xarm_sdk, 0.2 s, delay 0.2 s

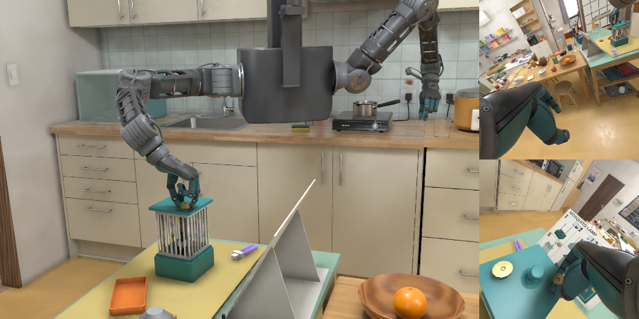R 555 -379 227, 0 0 -100, 14 99 0, 10, tips 16 29 124, 15 64 125, 6 43 71, -10 40 62. L -17 545 332, -3 -17 -98, -99 17 0, 23, tips 15 -20 124, 15 -73 125, 7 -43 74, -10 -40 66. Base. Camera 1830 -353 644, -97 9 -23, 10 99 -3
right.set_servo_cartesian([555.4, -378.7, 227.1, -179.7, -0.2, 172.0])
right.set_gripper_position(86)
right.move_thumb(15.7, 29.1, 124.2)
right.move_index(15.0, 64.3, 125.2)
right.move_middle(6.4, 43.5, 70.7)
right.move_ring(-10.0, 40.4, 62.3)
left.set_servo_cartesian([-17.1, 545.4, 331.7, -179.8, -10.0, -99.7])
left.set_gripper_position(206)
left.move_thumb(15.0, -19.9, 124.4)
left.move_index(15.2, -73.0, 125.4)
left.move_middle(6.6, -43.4, 73.6)
left.move_ring(-9.8, -40.4, 66.0)
base.move(0.0, 0.0, 0.0)

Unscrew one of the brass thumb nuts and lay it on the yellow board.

right.set_servo_cartesian([556.3, -375.8, 227.1, -179.9, -0.2, 224.6])
right.set_gripper_position(0)
right.move_thumb(15.7, 41.3, 121.2)
right.move_index(17.2, 50.8, 121.4)
right.move_middle(6.4, 43.5, 65.8)
right.move_ring(-9.9, 41.4, 57.4)
left.set_servo_cartesian([-17.3, 545.7, 331.9, -179.7, -10.0, -99.7])
left.set_gripper_position(207)
left.move_thumb(14.6, -19.8, 124.4)
left.move_index(15.1, -73.1, 124.8)
left.move_middle(6.6, -43.2, 73.2)
left.move_ring(-10.4, -40.1, 65.7)
